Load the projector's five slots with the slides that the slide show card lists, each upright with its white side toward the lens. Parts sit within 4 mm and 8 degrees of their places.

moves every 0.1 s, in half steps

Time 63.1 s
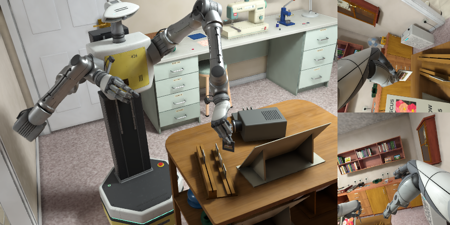C531 R457637517585546474495457410104t509490633i525612635m507613635r489613631e345667525 L545688507543584466547511587000t517456634i518442636m507451568r489454560e534589606

L540496588503462500500
L540498588500462500500t501489496e570510568
L540500588500462500500t501489496e585530576
L541500590503462500500t501489496e573534571
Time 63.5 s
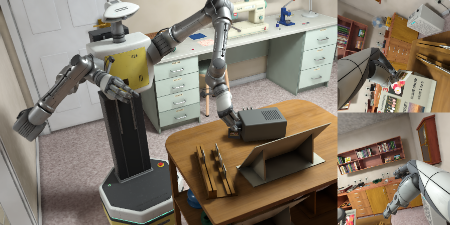C531 R457637517585546474495457410104t509490633i525612635m507613635r489613631e345667525 L554688527551584480520511597000t517457634i518442636m507451568r489454560e550590623

L541498590501462499500t501489496e548522557
L540498588501462499500t501489496e538516553
L540496586501462499500t501489496e533518552
L540498586500462500500t501489496e523510545
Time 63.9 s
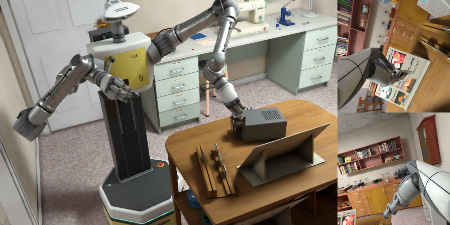C531 R457637517585546474495457410104t509490633i525612635m507613635r489613631e345667525 L563687547555584495492511599000t517457634i518443636m507451568r489454560e560594637

L542500586500460500500t501489496
L541498581501460499500t501489496
L538500579503460500500t501488496
L538500576503460500500t501488496e519518532
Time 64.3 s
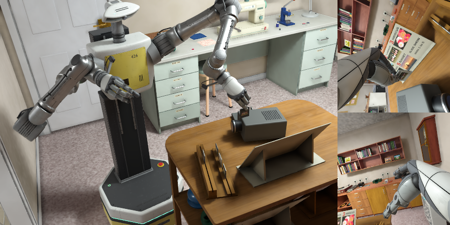C531 R457637517585546474495457410104t509490633i525612635m507613635r489613631e345667525 L572687566553584512463511592000t517457634i518443636m507451568r489454560e563594647

L538498576501462499500t501489496e519524532
L539500577501462499500t501489496
L538498576501460499500t501489496
L537498574501460499500t501488496
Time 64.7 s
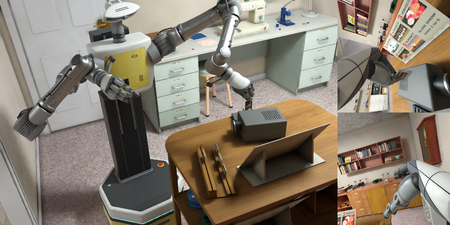C531 R457637518585546474495457410104t509490633i525612635m507613635r489613631e345668525 L580687583547584527438511577000t517457634i518443636m507451568r489454560e567597656

L538498576501462499500t501488496e512516534
L541498576500462500500t501489496e515526539
L542500577500460500500t501489496
L541500579501460499500t501489496
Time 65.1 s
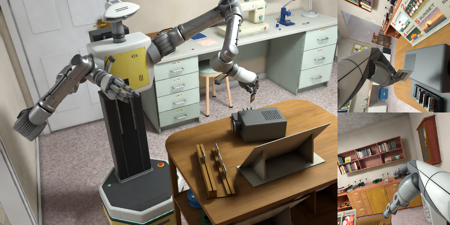C531 R457637518585546474496457410104t509490633i525612635m507613635r489613631e345667525 L588687601537584539418511556000t517457634i518443636m507451568r489454560e569602667

L538500576501462499500t501489496
L536504572501462499500t501489496
L534514566501460499500t501488496
L528528552501460499500t501488496
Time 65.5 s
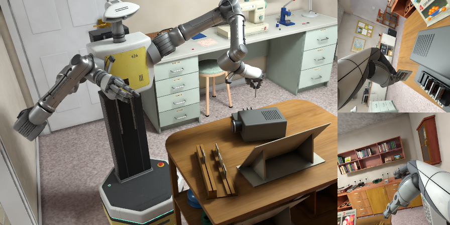C531 R457637518585546474495457410104t509490633i525612635m507613635r489613631e345668525 L596690617524584549405511529000t517457634i518443636m507451568r489454560e571605674

L523540539501462499500t501489496
L515554525500462500500t501489496
L509566514500464500500t501489496
L504566507500470500500t501489496e507524432
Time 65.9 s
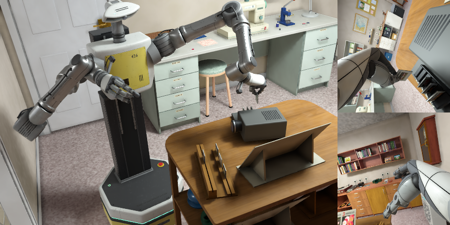C531 R457637517584546473495457410104t509490633i525612635m507613635r489613631e345667525 L598703622510584554401511502000t517457634i518443636m507451568r489454560e573610666

L501558501500476500500t501489496e505522438
L500548500t501489496e505526457
L497538500500496500500t501489496
L497520503t501488496
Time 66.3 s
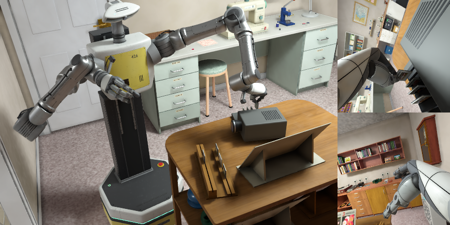C531 R457637518585546473495457410104t509490633i525612635m507613635r489613631e345668525 L598713622505583555401510493000t517457634i518443636m507451568r489454560e574614657

Lt501488496
Lt501489496
Lt501489496
Lt501489496
Lt501489496
L497498500t501489496
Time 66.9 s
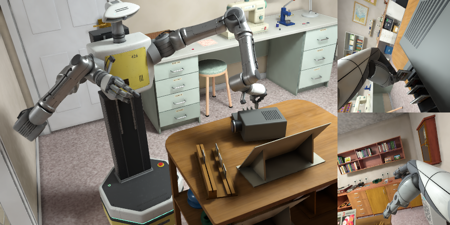C531 R457637518585546473495457410104t509490633i525612635m507613635r489613631e345668525 L598714622505584555401510493000t517457634i518443636m507451568r489454560e574615657

L497498497t501489497
Lt501489497
Lt501488496
Lt501488496
Lt501488496
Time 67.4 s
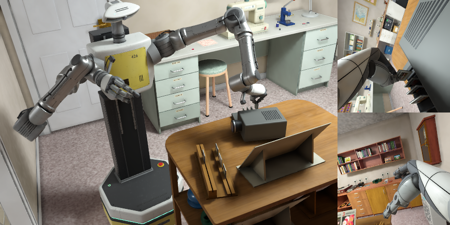C531 R457637518585546474495457410104t509490633i525612635m507613635r489613631e345668525 L598714621505584555401510493000t517457634i518443636m507451568r489454560e574615656

L497500503500502500500t501489496
L499502501499504501500t501489496
L499506501t501489496
L497508500499502501500t501489496
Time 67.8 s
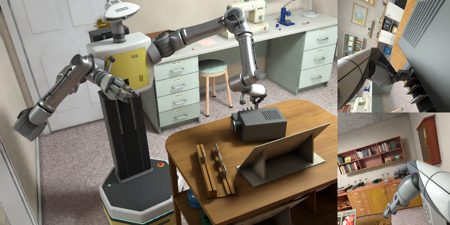C531 R457637518585546474495457410104t509490633i525612635m507613635r489613631e345668525 L598715621505584554401510495000t517457634i518443636m507451568r489454560e574615657

L497510500t501489496
L499510501t501489496
L499508501t501489496
L499508501t501489496
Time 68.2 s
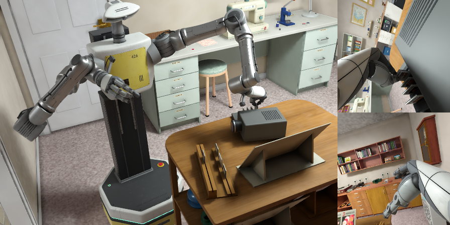C531 R457637518585546474495457410104t509490633i525612635m507613635r489613631e345668525 L598718621505584554401509495000t517457634i518443636m507451568r489454560e574616656

L499510501t501489496
L499510501t501489496
L497508500t501489496
L496508501t501489496e504514496
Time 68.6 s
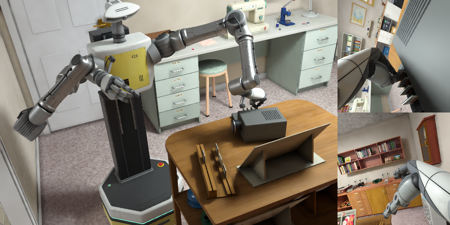C531 R457637518585546473495457410104t509490633i525612635m507613635r489613631e345668525 L598720621505584554401509495000t517457634i518443636m507451568r489454560e575618655

L497508503t501489496e506518500
L500510503t501489496e504516499
L499508501t501489496e503514497
L497504500t501489496
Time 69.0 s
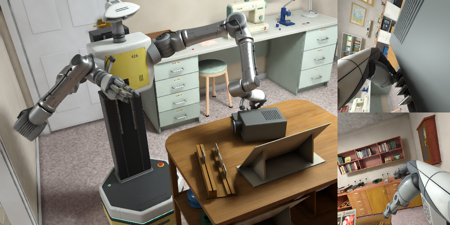C531 R457637518585546474495457410104t509490633i525612635m507613635r489613631e345668525 L598722621505584554401509495000t517457634i518443636m507451568r489454560e576621655

L499500501t501489496
Lt501489496
Lt501489497
Lt500500501i500498500
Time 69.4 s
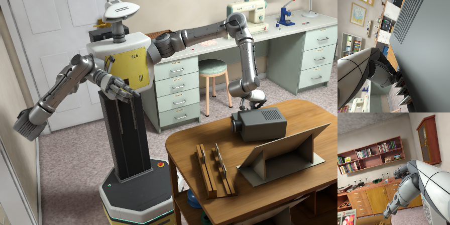C531 R457637518585546474495457410104t509490633i525612635m507613635r489613631e345668525 L598722621505584554401509495000t517457634i518443636m507451568r489454560e576621655

Lt500500499
Lt500499499i501497500
Li501497500
hold
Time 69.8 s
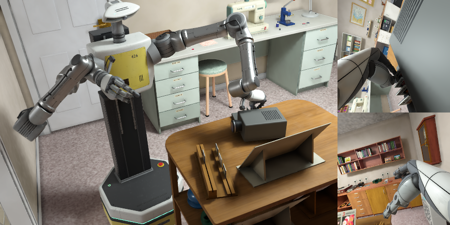C531 R457637518585546474495457410104t509490633i525612635m507613635r489613631e345668525 L598722621505584554401509495000t517458634i519439636m507451568r489454560e576621655

Li499498500
Li499498500
Li499498500
Li500498500
Li500497500
Li500497500
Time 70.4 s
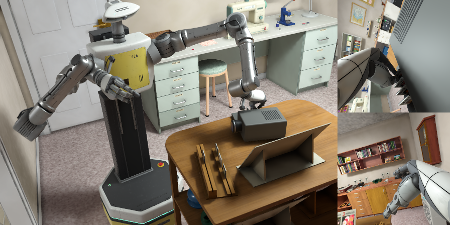C531 R457637518585546474495457410104t509490633i525612635m507613635r489613631e345668525 L598722621505584554401509495000t517458634i518435636m507451568r489454560e576621655

Li499496501
hold
L499494501
L499482501
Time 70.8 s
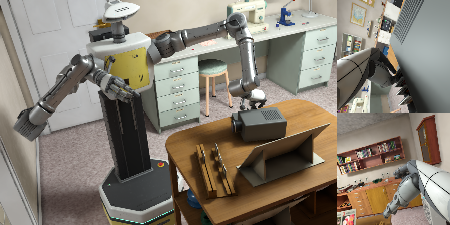C531 R457637517585546474495457410104t509490633i525612635m507613635r489613631e345668525 L598722621505584554401509495000t517458634i517431637m507451568r489454560e576621655

L499464501497500500500
L497446503493500499500
L493434499487498499500i501497500
L481426479479498499500
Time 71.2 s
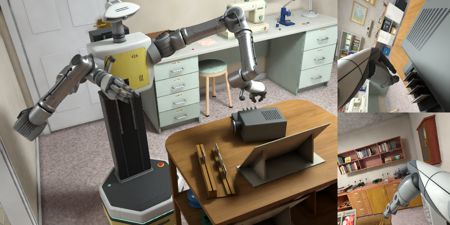C531 R457637518585546474495457410104t509490633i525612635m507613635r489613631e345668525 L597710620505588547401509494000t517457634i518430637m507451568r489454560e575616663

L467428457475498498500
L452452434475498498500i501497500
L442478419477500498500
L441492412477500498500i502498500e492492428
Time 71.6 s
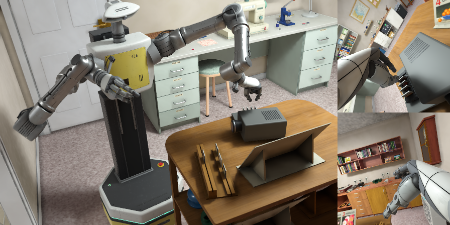C531 R457637518585546473495457410104t509490633i525612635m507613635r489613631e345668525 L587701604507595530401510492002t517457634i519426637m507451568r489454560e573612662

L441496412479498499500
L438496415479498499500
L438496415477500498500i502501499
L439498413476500499500
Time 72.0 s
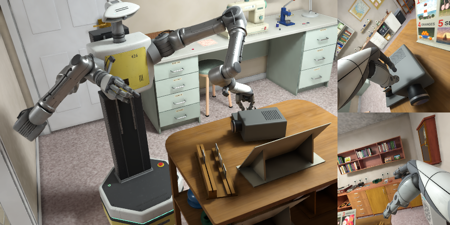C531 R457637518585546473495457410104t509490633i525612635m507613635r489613631e345667525 L574701583509599514401510489002t517457634i521427636m507451568r489454560e571611646

L439498413476500499500i502501499
L439496413476500499500i501502499
L439496413476500499500i501502500e472504425
L441498415477498498500i501501500
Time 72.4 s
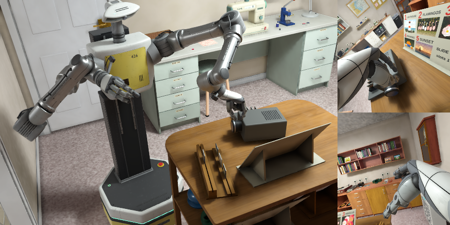C531 R457637517584546473495457410104t509490633i525612635m507613635r489613631e345667525 L561701563510599496401509487000t517457634i523429635m507451568r489454560e566612630

L439498413477498498500i501500500
L438500415476500499500i501500500
L439504416476500499500i501500500
L444520420475500498500i501500500
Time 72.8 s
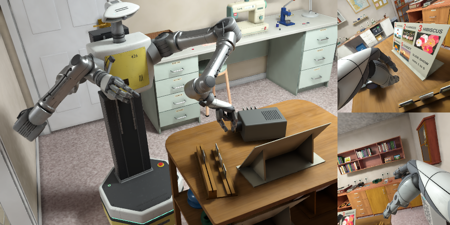C531 R457637517585546473495457410104t509490633i525612635m507613635r489613631e345667525 L547702542511597479402508484001t517457634i524429635m507451568r489454560e558615615

L448540427472500498500
L461560445473500499500
L474570464476500499500
L486562480482500499500
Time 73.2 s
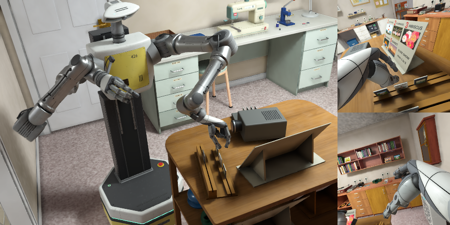C531 R457637517585546473495457410104t509490633i525612635m507613635r489613631e345667525 L539715530513592462402506482000t517457634i525429635m507451568r489454560e552625603

L493544493487500499500
L499522501
hold
hold
hold
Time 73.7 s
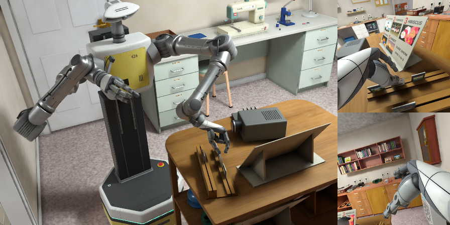C531 R457637517585546474495457410104t509490633i525612635m507613635r489613631e345667525 L539720529513590459402506482000t517457634i525429635m507451568r489454560e551630601

hold
hold
L501500504
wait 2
Lt499503500i499499500m500501503r500501502
